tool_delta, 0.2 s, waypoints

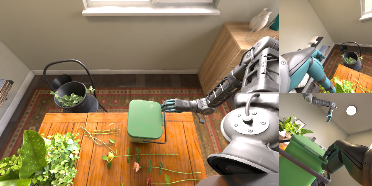R 152 700 334, -74 67 7, -67 -74 2, 19, tips 15 36 122, 21 69 125, 4 70 125, -12 64 122. L -390 227 203, 0 100 0, 83 0 -55, 96, tips 15 12 123, 21 -106 124, 4 -106 125, -13 -107 122. Base. Camera 891, 0 84 54, 100 0 0

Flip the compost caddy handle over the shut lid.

R501500502501500500496t500500500i500496499m500498500r500500500 L500500500 B500500500
